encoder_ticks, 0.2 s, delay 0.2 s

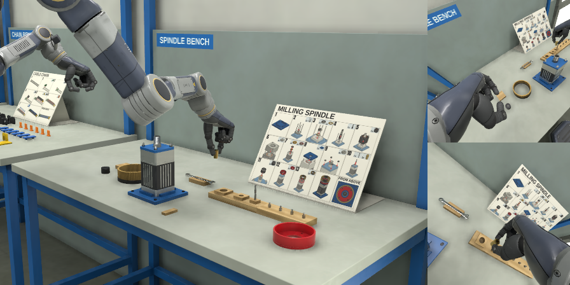R joints 34 38 -67 69 16 -54 32, 603 -170 1015, 0 0 -100, 100 0 0, 3, tips 15 34 125, 16 61 126, 7 44 67, -10 42 60, -22 41 54. L joints 76 38 -52 89 66 -86 -21, 462 352 1153, -8 -33 -94, -97 25 -1, 8, tips 18 -30 106, 18 -64 108, 6 -44 74, -10 -40 66, -21 -39 59. Torso joints 843. Base. Camera -478 -1222 1382, 70 68 -22, 70 -71 1
2431,2483,1289,2832,2229,1436,2413,3,15,34,125,16,61,126,7,44,67,-10,42,60,-22,41,54,2916,2482,1453,3055,2794,1071,1805,8,18,-30,106,18,-64,108,6,-44,74,-10,-40,66,-21,-39,59,843,0,0,2048

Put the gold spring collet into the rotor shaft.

2355,2453,1277,2975,2139,1280,2546,1,16,45,121,17,51,123,7,44,64,-10,43,56,-22,41,52,2916,2482,1453,3054,2793,1072,1804,9,18,-31,107,17,-64,108,6,-44,74,-10,-40,65,-21,-39,59,843,0,0,2048
